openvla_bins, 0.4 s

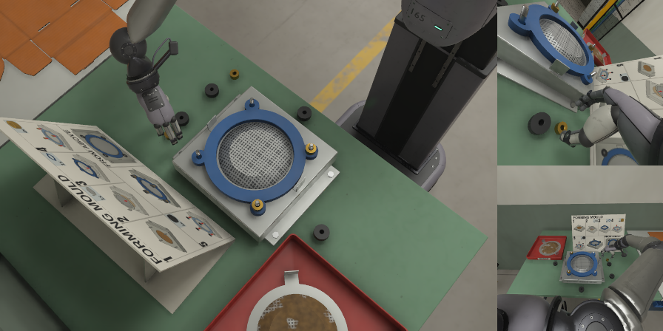R -170 -85 1063, 4 39 92, 43 83 -37, 49, tips 13 8 104, 20 70 105, 6 70 106, -9 34 55. Base. Camera 991, -3 -39 -92

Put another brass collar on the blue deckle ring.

125 130 133 127 129 129 154 128 128 128 128 128 128 128 128 128 128 128 128 128 128 128
